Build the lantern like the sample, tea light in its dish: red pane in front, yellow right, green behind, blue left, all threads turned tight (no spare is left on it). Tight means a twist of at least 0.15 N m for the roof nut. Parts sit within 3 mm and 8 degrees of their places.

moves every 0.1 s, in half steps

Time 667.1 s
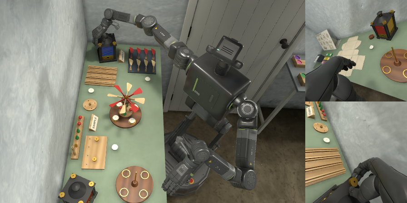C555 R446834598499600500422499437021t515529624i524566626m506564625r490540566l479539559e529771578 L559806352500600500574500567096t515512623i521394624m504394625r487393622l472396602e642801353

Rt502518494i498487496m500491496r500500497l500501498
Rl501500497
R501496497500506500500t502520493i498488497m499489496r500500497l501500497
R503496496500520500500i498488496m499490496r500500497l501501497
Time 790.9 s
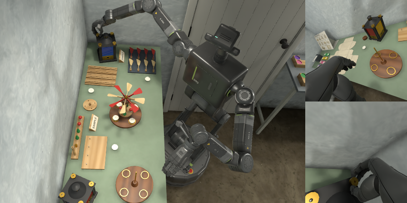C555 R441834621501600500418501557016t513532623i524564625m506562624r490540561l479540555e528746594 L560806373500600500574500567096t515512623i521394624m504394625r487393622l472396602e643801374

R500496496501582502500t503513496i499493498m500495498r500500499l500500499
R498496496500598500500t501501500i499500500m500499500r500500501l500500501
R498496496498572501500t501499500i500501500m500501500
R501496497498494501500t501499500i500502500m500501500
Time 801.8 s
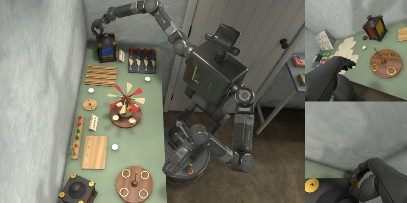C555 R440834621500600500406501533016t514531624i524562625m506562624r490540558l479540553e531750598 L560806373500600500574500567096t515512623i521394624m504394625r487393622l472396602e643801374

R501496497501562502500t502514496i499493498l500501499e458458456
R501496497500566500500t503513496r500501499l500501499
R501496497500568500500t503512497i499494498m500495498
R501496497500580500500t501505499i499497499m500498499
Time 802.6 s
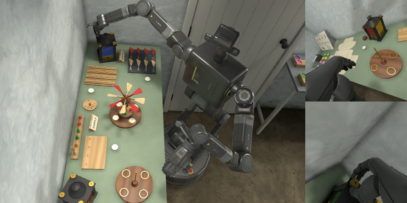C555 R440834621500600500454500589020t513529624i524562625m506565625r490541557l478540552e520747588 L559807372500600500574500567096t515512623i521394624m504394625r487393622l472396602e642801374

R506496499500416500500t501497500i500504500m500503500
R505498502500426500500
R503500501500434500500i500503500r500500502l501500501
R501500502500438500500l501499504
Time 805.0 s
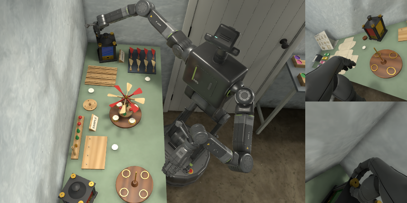C555 R440834621500600500459500591020t512529624i523564625m506565625r490540562l479540555e520746588 L559807373500600500574500567096t515512623i521394624m504394625r487393622l472396602e642801374

R506494499498418501500t501497500i500503500m500501500
R505496502498428501500m500501500
R503498501500434500500t500499500m500501500
R501498502500438500500t500499500m500501500r500500501l500500501
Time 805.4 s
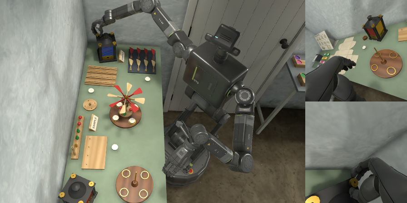C555 R440833621500600500415500552026t513526624i523567625m506566625r491540562l479540555e527745593 L560806372500600500574500567096t515512623i521394624m504394625r487393622l472396602e643801374

R500498500500440500500t501499500m500501500r500500502l500500502
R502498499500440500500m500501500l500499502
R501498497503440501500t502500501i500500501m500499501r499500503l500499503
R501498497503436501500t501503501i500497501m500496501
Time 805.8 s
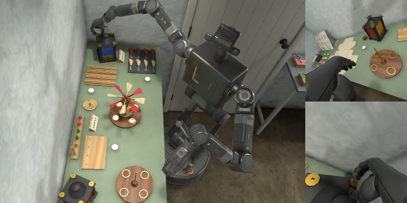C555 R440834622500600500401500513027t514526624i523568625m506567625r490540564l479539558e533755600 L560806373500600500574500567096t515512623i521394624m504394625r487393622l472396602e642801374

R501496497500434500500t501504500l500500502
R500496496500472500500t500505500i500495500m500496500r500500501
R500496496500524500500t501506499i500496499m500497499
R503496496502558499500t502516495i499492497m500492496r500500498l501501498
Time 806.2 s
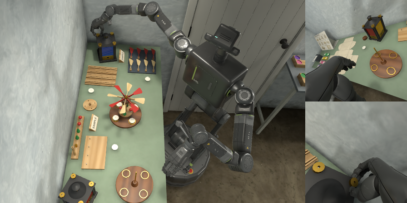C555 R440834622501600499400501496020t514529624i524564626m506563626r490540566l479539560e533760601 L560806373500600500574500567096t515512623i521394624m504394625r487393622l472396602e643801374

R503494496501562502500t503522492i499490496m500490495r500500497
R500494496501560502500t502518494l501500497
R497494495501558502500t502518494i498488497m499490496r500500497l501500497
R497494495501560502500t503520493i498488496m499489495r500500497e458450456
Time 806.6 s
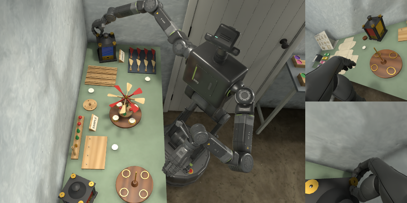C555 R441834622501600500407501537016t514532624i524563625m507562625r490540563l479539556e531749597 L560806373500600500574500567096t515512623i521394624m504394625r487393622l472396602e643801374

R497494495499562503500t504521493l500500498
R497494495498564501500t504520493m500491496r500500497l500500498
R497494495498570501500t503514496i499493498m500493498
R497494495500584500500t501505499i499498500m500498499r500501500l501500500
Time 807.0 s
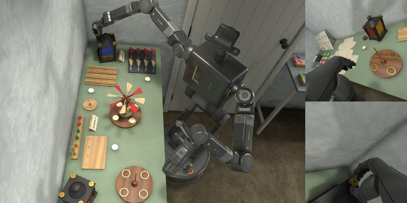C555 R441834621500600500432501573016t513531624i524563625m506562625r490540559l479540554e523744589 L560806373500600500574500567096t515512623i521394624m504394625r487393622l472396602e643801374

R497494495501594502500t501500500i500501500m499500500r500500502l500500501e462540479
R498494496501540502500t501499500i500501500m500501499
R499496498500464500500t502499500i500502500m500501499l500500501
R504494498499420498500t501498500i500503500m500501499
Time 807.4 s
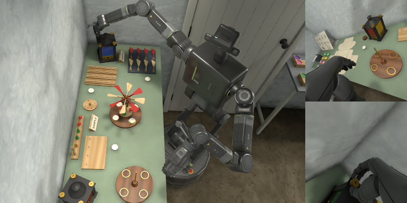C555 R439834621500600500451500587021t513529624i524564625m506565625r490540561l479539555e520746587 L559807372500600500574500567096t515512623i521394624m504394625r487393622l472396602e642801374

R507496501500418500500t500497500i500503500m500502500
R505496502499428503500
R503498501498434501500m500501500
R501498502500438500500t501499500i500501500m500501500r500500502l500500502
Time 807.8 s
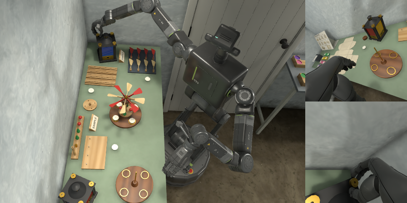C555 R440834621500600500417500556025t514526624i524567625m506567625r490540561l479539555e527745593 L560806372500600500574500567096t515512623i521394624m504394625r487393622l472396602e642801374

R500498500502440499500i500501500m500501500
R502498499502440499500r500500502
R501496497500440500500t501502500i500498500m500498500r500500503l500500503
R501498497500436500500t500505500i500495500m500495500
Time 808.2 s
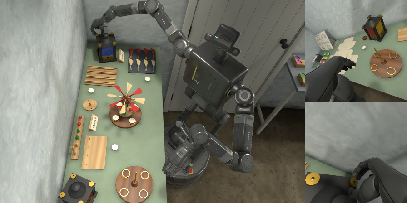C555 R441834622501600499401501513026t515526624i524567625m506567625r490540564l478539558e533756600 L560806373500600500574500567096t515512623i521394624m504394625r487393622l472396602e642801374

R500496496501434502500
R498496496501452502500t500504500i500498500m500496500
Rt501505499i499497499m500498499l501500500
R501496497t502516495i499492497m500494497r500500498l501500498
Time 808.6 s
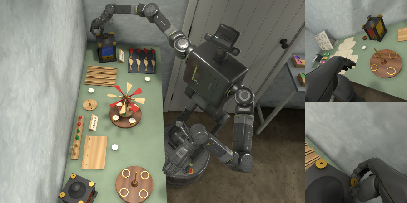C555 R440834622500600499402500480019t515529624i524564625m506562625r490540566l478539559e532764600 L560806373500600500574500567096t515512623i521394624m504394625r487393622l472396602e642801374

Rt502524490i498489496m500491495r500500497
Rt502522491m500492496l501500497
R501494497500512500500t502523491i498487496m500490496r500500497
R501494497500538500500t502524491i498486496r500500497l500500498
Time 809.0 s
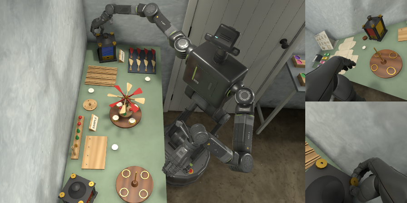C555 R440834622500600500401500483016t515532623i524564625m506561624r490540563l479539557e532763600 L560806373500600500574500567096t515512623i521394624m504394625r487393622l472396602e643801374

R501494497502558499500t502525491m499489496r500500497l500500498
R501494497503564501500i498487496m499490496r500500497l500500498
R501494497501562502500t503521492i498489496m499491496r500500497l500501498
R501494497498560501500t503518494i498491497m500493497l500501498e470440466
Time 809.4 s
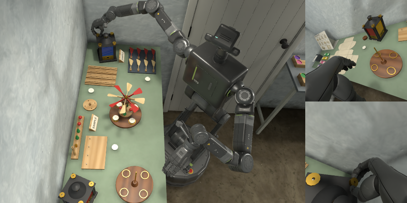C555 R440834622500600501402500518015t514532624i524563625m506561624r491540560l479540554e533752599 L560806372500600500574500567096t515512623i521394624m504394625r487393622l472396602e643801374

R498494496498560501500t503515496i498492498m500494498r500501498l500501498
R500496496500562500500t503513496i499493498m500495498l500501498
R500496496500564500500t503512496i499494498m500496498
R501496497500566500500t503511497i499495499m500497499r499501499e466492468
